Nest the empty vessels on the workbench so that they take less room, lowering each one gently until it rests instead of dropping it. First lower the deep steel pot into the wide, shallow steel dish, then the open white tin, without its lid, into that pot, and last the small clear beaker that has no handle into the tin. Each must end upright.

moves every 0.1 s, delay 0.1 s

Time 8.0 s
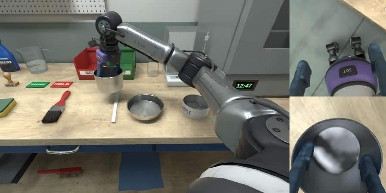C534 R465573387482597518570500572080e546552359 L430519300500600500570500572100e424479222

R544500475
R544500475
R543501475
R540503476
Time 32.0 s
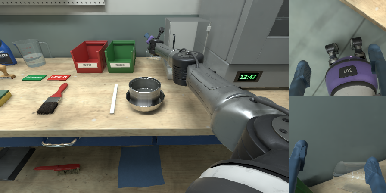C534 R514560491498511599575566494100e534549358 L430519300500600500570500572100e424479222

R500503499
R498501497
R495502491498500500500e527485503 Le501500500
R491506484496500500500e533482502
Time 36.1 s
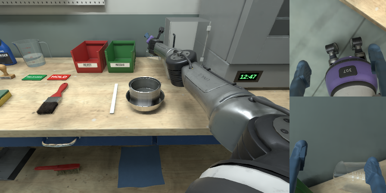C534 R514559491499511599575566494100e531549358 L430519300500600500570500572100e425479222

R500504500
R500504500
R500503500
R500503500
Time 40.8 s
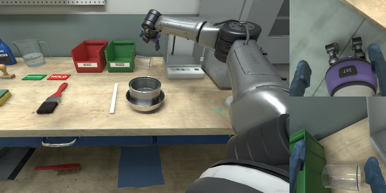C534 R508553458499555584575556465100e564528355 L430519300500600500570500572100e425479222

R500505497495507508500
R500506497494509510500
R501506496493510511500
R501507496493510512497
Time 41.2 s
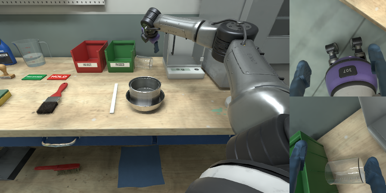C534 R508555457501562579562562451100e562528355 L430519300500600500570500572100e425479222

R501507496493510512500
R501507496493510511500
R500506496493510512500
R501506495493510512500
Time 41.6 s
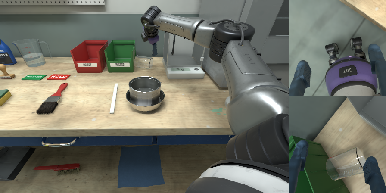C534 R508558455500570571542565436097e561529356 L430519300500600500570500572100e425479222

R501506495493510511500
R501506496493510511497
R500506496493510512500
R500507496493511512496
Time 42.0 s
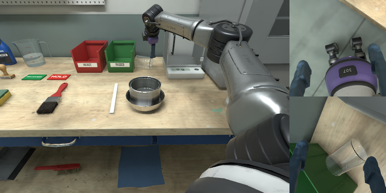C534 R509560453498577564519563424096e560529356 L430519300500600500570500572100e425479222

R501507496493510511500
R500506496494510511500
R500506495494510512500
R501506495493510512500
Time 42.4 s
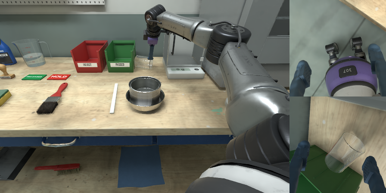C534 R508563451493582556495556417093e559530356 L430519300500600500570500572100e425479222

R501506496493510512500
R500506496493510512497
R500506496493509511500
R500505497494508510500
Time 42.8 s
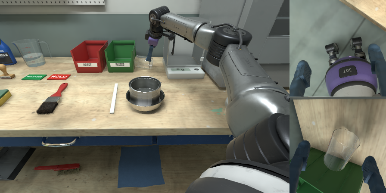C534 R509566449486586549473544414090e560532356 L430519300500600500570500572100e425479222

R500504498496507507500
R500502498497505505500
hold
hold
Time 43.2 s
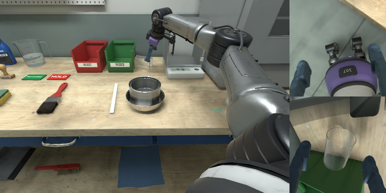C534 R509567448481587545461535415090e561533356 L430519300500600500570500572100e425479222

R500501500
hold
R500500500
hold
R499504502
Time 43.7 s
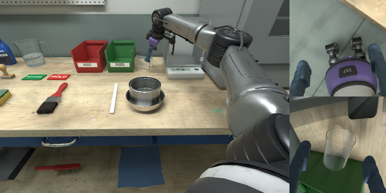C534 R509568448481587545461535415090e561533356 L430519300500600500570500572100e425479222

R497511505
R496517508
R495519508
R495518508
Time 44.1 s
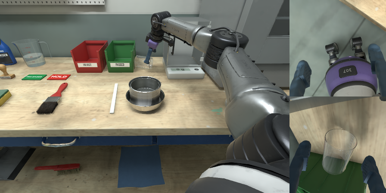C534 R508572450481587545461535415090e559535357 L430519300500600500570500572100e425479222

R496518508
R496518508
R497516507
R497511505
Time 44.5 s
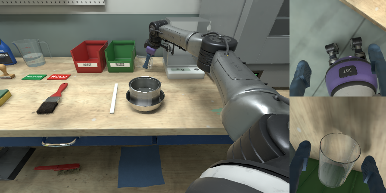C534 R506580454481587545461535415090e553538358 L430519300500600500570500572100e425479222

R499505502500499500500
hold
hold
R500500500500500500468
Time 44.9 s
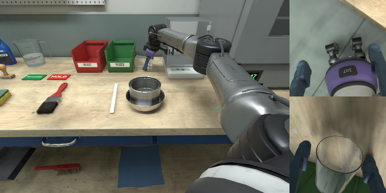C534 R505583455481587544462535415090e551539359 L430519300500600500570500572100e425479222

hold
hold
hold
hold
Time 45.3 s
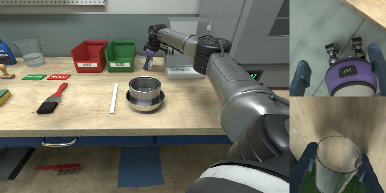C534 R505583455481587544461535415067e551539359 L430519300500600500570500572100e425479222

hold
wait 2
R500494490
R500488480
R501488470
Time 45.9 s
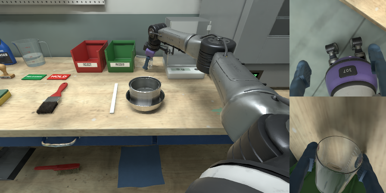C534 R505582452481587545462535415067e554539358 L430519300500600500570500572100e425479222

R501491463
R502496458
R504499456499498500500
R504500464499492500500
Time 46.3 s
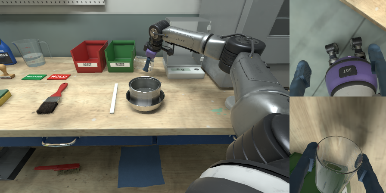C534 R506578435481587545462536415067e571538354 L430519300500600500570500572100e425479222

R503500474499487501500
R503501478499486500500
R504502477500485500500
R505502476500485500500
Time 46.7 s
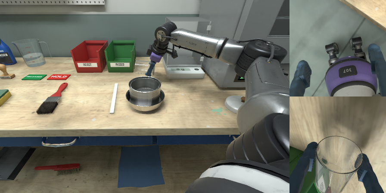C534 R507579423473587541478536409067e582540350 L430519300500600500570500572100e425479222

R506502475499485500500
R505502476499485500500
R505502477499486500500
R504503482500489500500
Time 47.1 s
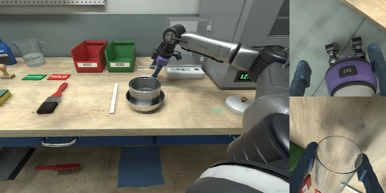C534 R510580412464587533500535406067e591543345 L430519300500600500570500572100e425479222

R503504489500493500500
R501507494499496500500
R500508497
R500506499
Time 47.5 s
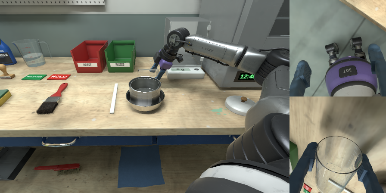C534 R511582407461587529509535407067e595544342 L430519300500600500570500572100e425479222

hold
hold
R500500500500500500518
hold
hold
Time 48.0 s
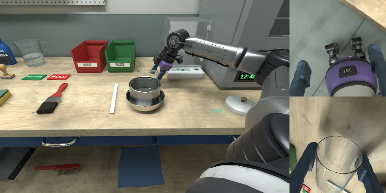C534 R511583407461588529509535407067e595544342 L430519300500600500570500572100e425479222

hold
hold
R499500500499501497500
R498501500499502493500
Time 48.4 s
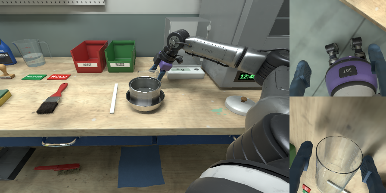C534 R511583407461587529509535407085e595544342 L430519300500600500570500572100e425479222

R495501500498502489500
R495501500497502486500e477489514
R495501499497503484500
R495501499497503484500
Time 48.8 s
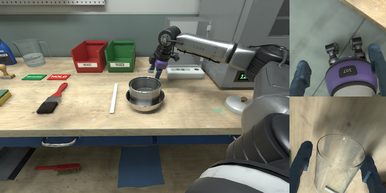C534 R509584407476593527511530405085e588542347 L430519300500600500570500572100e425479222

R494502499496503484500
R495501500497503484500
R495501499497503484500
R495501499497503484500
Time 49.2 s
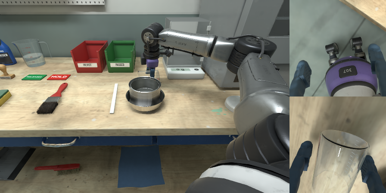C534 R507584407501597522513522403085e575537353 L430519300500600500570500572100e425479222

R494501499497502484500
R494500499497502484500
R494500499497503484500
R495500499497503484500
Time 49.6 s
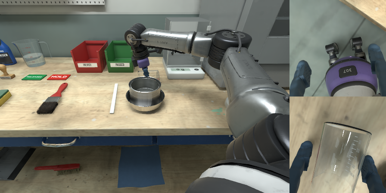C534 R504585407525595517514514402085e560534357 L430519300500600500570500572100e425479222

R494500499497503484500
R494500499497503484500
R494500499497502485500e464495498
R495500499497502487500e465493497
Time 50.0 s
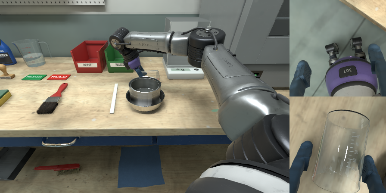C534 R502585406549587511512506401085e543533358 L430519300500600500570500572100e425479222

R496499500498502490500e474497496
R498500500499501493500
hold
R499500500
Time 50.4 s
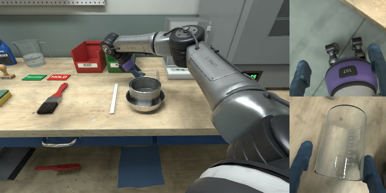C534 R500585406562578506510500400085e531532357 L430519300500600500570500572100e425479222

hold
hold
R501501499500498500500
R501502498500496500473
hold
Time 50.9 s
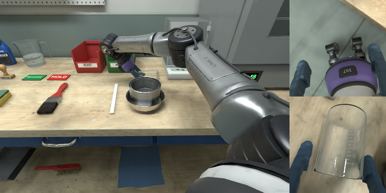C534 R500585406563578507511500401085e531532357 L430519300500600500570500572100e425479222

R500500499500499500500
R500500500
hold
hold
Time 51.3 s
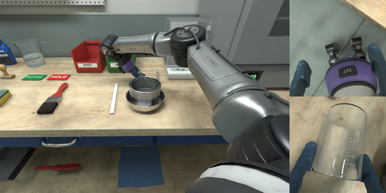C534 R500585405562578509514500401072e533532357 L430519300500600500570500572100e425479222

hold
R499488500499500503500
R499477499499500507500
R499475498499501511500e516484498
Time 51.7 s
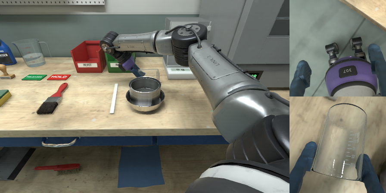C534 R500582405560580508514500401072e533531357 L430519300500600500570500572100e425479222

R499478498498501513500e518483497
R498480498498501515500e522488498
R498480498498501517500e524492499
R498480498498501518500e526494498
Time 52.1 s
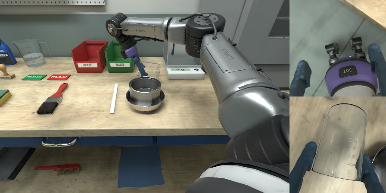C534 R499572404541591506512501401072e542524356 L430519300500600500570500572100e425479222

R498480497498501518500
R498480496498501518500
R498481495498501518500
R498482494498501517500
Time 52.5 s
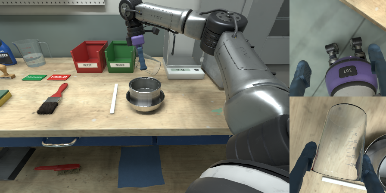C534 R498563403514599503511501401072e553523355 L430519300500600500570500572100e424479222

R498483493498501517500
R498484491498501518500
R499485490498501518500
R499485488498501518500
